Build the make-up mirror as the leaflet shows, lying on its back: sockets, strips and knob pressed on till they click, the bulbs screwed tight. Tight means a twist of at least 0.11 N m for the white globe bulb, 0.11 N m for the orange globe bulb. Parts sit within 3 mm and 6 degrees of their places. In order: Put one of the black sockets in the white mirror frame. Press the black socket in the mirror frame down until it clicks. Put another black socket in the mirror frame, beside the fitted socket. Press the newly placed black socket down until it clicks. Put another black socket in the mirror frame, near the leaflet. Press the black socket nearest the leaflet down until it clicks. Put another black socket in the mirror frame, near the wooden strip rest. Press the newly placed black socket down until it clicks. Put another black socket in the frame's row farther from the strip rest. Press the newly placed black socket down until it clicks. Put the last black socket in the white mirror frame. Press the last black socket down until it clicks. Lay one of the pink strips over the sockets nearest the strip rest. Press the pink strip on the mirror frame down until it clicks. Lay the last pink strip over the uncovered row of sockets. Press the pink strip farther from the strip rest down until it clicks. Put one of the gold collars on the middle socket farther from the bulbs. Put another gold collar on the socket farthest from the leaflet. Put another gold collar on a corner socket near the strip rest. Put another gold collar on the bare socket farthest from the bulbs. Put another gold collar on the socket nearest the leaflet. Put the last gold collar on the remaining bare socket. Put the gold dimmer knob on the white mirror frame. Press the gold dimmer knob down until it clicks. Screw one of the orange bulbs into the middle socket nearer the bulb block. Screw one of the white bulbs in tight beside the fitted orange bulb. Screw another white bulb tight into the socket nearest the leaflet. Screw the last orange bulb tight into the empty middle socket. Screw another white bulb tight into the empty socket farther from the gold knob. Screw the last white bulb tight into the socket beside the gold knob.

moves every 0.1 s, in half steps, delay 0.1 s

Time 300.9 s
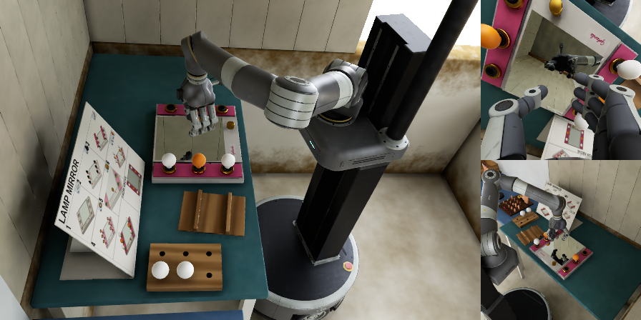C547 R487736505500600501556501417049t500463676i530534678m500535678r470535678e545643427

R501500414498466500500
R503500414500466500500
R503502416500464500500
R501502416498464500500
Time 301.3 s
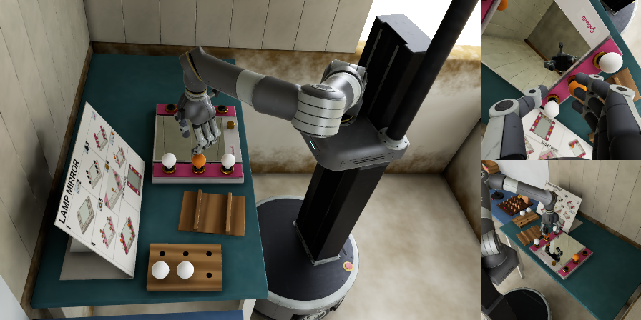C547 R488736486500600501577500436049t500463676i530534678m500535678r470535678e558641421

R501500416498464498500
R503500414500464498500
R503500414500466500500
R501500414498466500500
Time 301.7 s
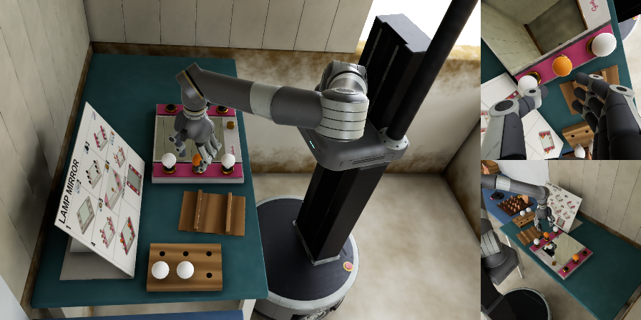C547 R489736466501600500592500460049t500463676i530534678m500535678r470535678e570640417

R501502416498464500500
R501502416500464500500
R503500414500466500500
R503500414498464500500
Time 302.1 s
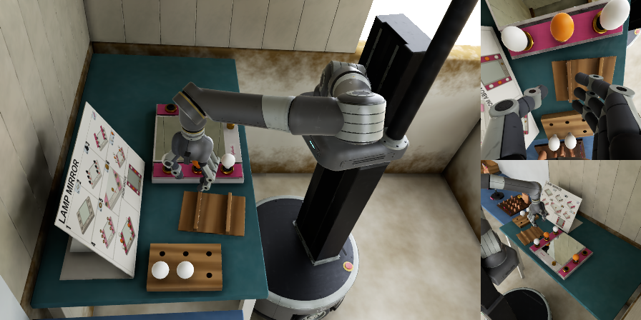C547 R489736447500600501599500486049t500463676i530534678m500535678r470535678e578639415

R501502416498464500500
R501500416498466500500
R503500414498466500500
R503500414500464500500
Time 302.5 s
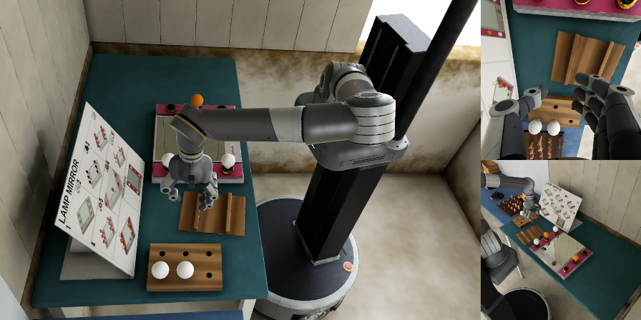C547 R489737428500600500599500514049t500463676i530534678m500535678r470535678e583639415

R503502416500464500500
R501502416498464500500
R501500416498464500500
R503500414498466500500e500514494
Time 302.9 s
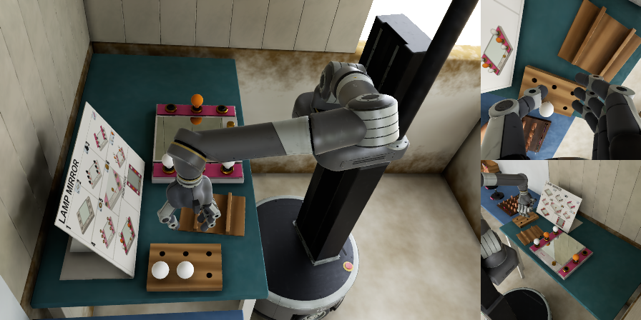C547 R490737409500600501591499541049t500463676i530534678m500535678r470535678e584639414

R503502414498466502500
R503508418498466502500
R501510428498470500500
R500520456500480500500
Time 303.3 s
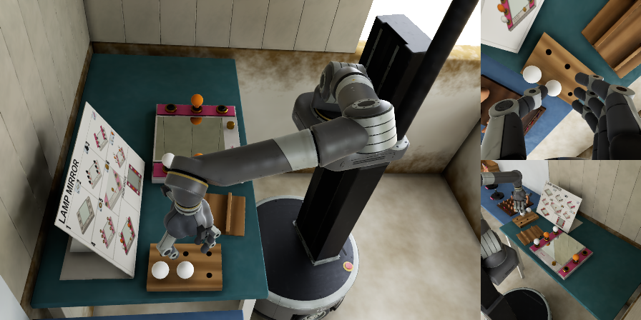C547 R491738389500600501577500564049t500463676i530534678m500535678r470535678e583643413

R497526486
R498518498498500500500
R500504500
hold
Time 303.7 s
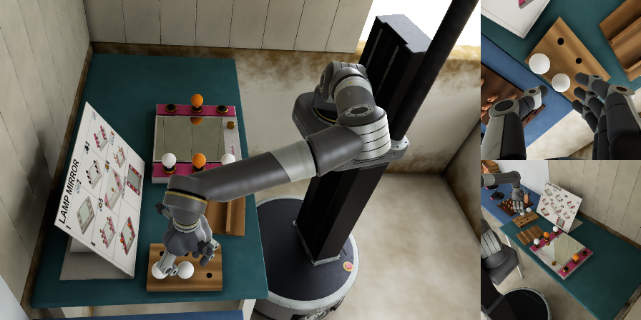C547 R490742383500600501571499570049t500463676i530534678m500535678r470535678e581646412

hold
hold
R498510502
R498522500
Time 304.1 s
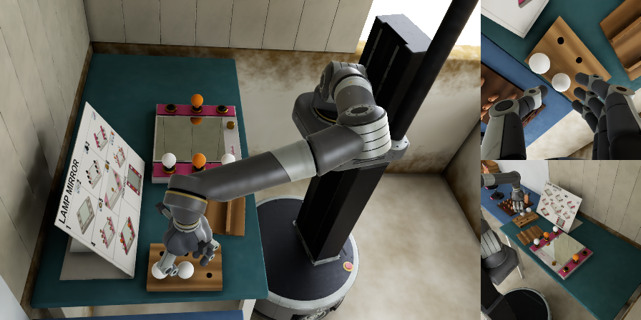C547 R491742383500600500571500570049t500463676i530534678m500535678r470535678e581646412

R498536500
R500544500
R500536500t500503499i500499500m500497499r500499500
R500522500t500503500i500498500m500496499r500497500
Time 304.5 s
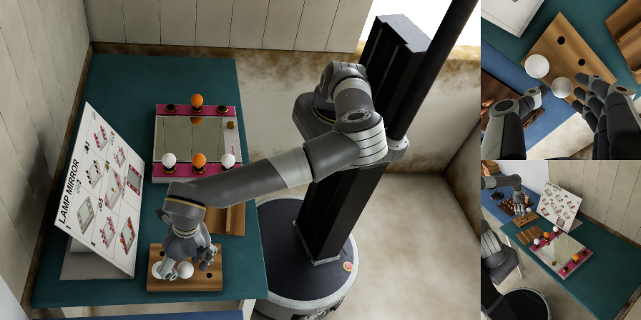C547 R490749383500600500571500570049t500463676i530534678m500535678r470535678e580650411

R500510500t500504500i500496500m500495499r500496500
R500504500t500504500m500496500r500496500
R500502502t500504500i500496500m500496500r500496500
Rt500501500i500501500m500500501r500501500
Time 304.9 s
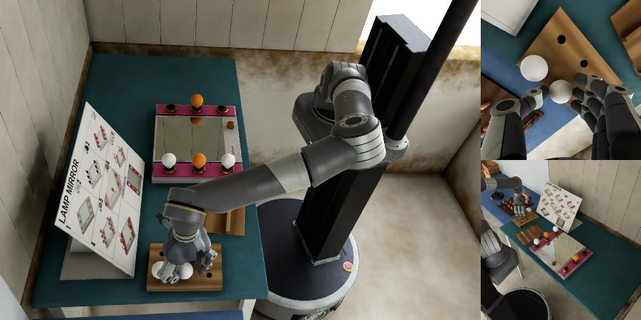C547 R490753383500600500571500570042t500466676i530531678m500531678r470531678e580652410

R500500500t500505499i500499500m500498500r500499500
Rt500509497i500497499m500495498r500497499
R500498500t500510497i500496499m500493498r500495499
R500486500t500510498i500495499m500491498r500495499
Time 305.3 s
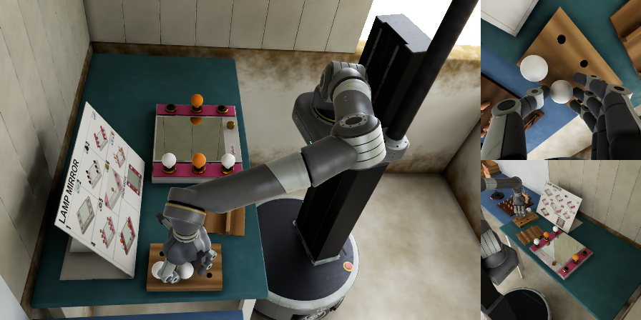C547 R490753383500600500571500570041t500468675i530529677m500532678r470530678e580652410

R500470504500498500500
R497452518500486500500m500489498
R493442536500472500500i500498500m500488497r500498500
R488454562500452500500t500508498i500498500m500487497r500498500
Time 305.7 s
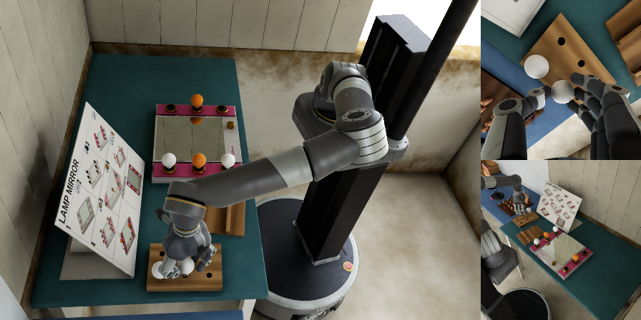C547 R490747385500600500568500573040t500471675i530525677m500534678r470525677e580647412

R485474583500436500500e483438531
R485484591500430498500e477440535
R485484593502428498500e472436543
R485484593502428500500e470436549
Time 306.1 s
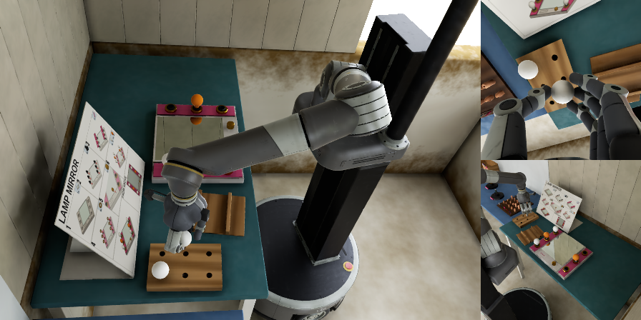C547 R487739401500600499529501596039t500471675i530523676m500533678r470523677e577633419

R485484591500428500500e468440553
R485484591500428500500e466444555
R483484593502428500500
R483484593502428500500
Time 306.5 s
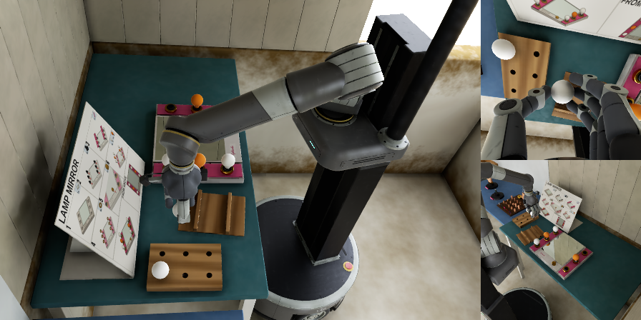C547 R484736422500600499474501597039t500471675i530523676m500533678r470523677e570619431

R485484593500428500500
R485484591500428500500
R485484593502428500500
R485484591502430500500
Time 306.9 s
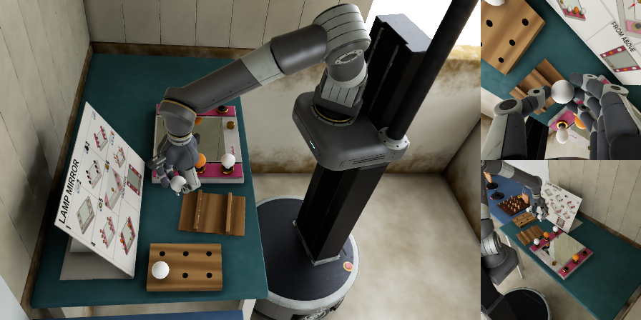C547 R480732443500600499426500567039t500471675i530523676m500533678r470523677e562608446

R483484591500428500500
R483484595500428498500
R483486595502430498500e478482557
R485490591502430500500e480486553
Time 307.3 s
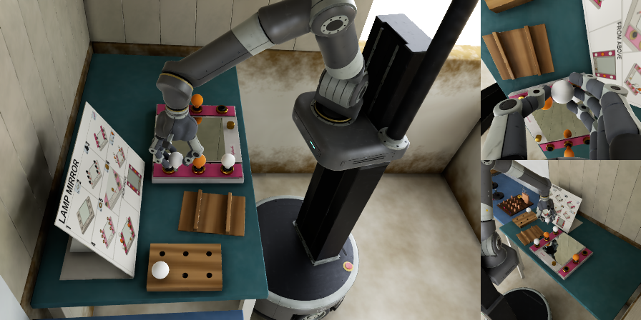C547 R477729463500600499402500518039t500471675i530523676m500533678r470523677e556601462

R485494591500428500500e478488555
R485500593500428500500
R485506593500428500500
R485510591502428500500
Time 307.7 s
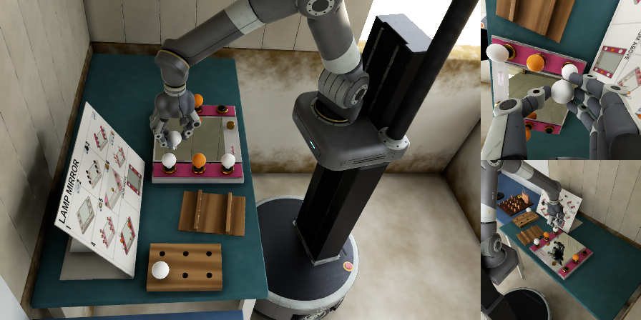C547 R473728484500600500407500464039t500471675i530523676m500533678r470523677e551598474

R483512591502428500500
R485512591500428500500
R485512593500428500500i500499500m500486497r500499500
R485510593500428502500
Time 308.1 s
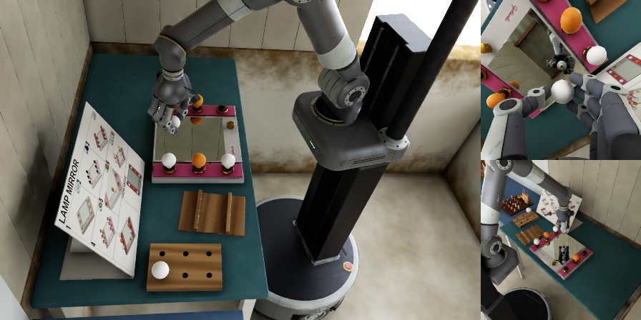C547 R470730504500600500441500420039t500471675i530523676m500533678r470523677e544599487

R485510593500428502500
R483510593500430500500e474514553
R483512591502428500500e474518553
R483512591502428502500e478518559
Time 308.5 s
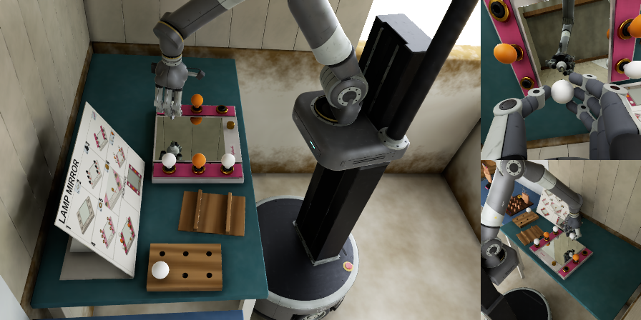C547 R467733525500600500492500400039t500471675i530522676m500533678r470522677e538601499

R485510591500430500500t500507499e480520561
R489516584500434500500e482522559
R489522572500442502500i500501500m500487497
R494526542500466502500m500490497r500501500
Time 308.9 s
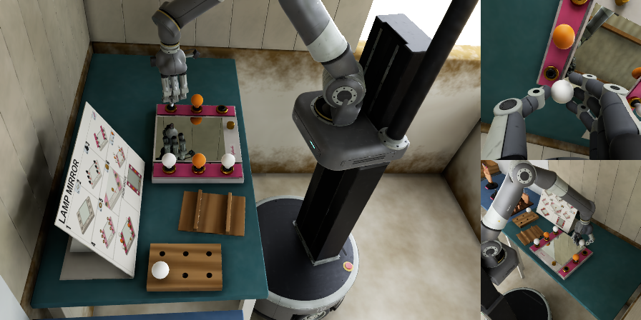C547 R463736545500600500545500410039t500470676i530522676m500532678r470522677e534606513

R498526512500488500500t500506499i500502501m500491498e491512530
R498516498t500505499r500502501e499506522
R500506500502500502500t500504499i500502501m500491498e503500514
Rm500492499r500502501e504498510
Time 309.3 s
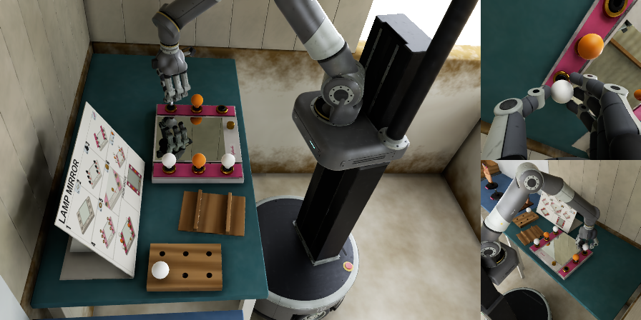C547 R462741551500600500558500419040t500469676i530524677m500532678r470523677e532609520

R500498500t500503499
Ri500502500m500493499r500502500
R500500500
hold
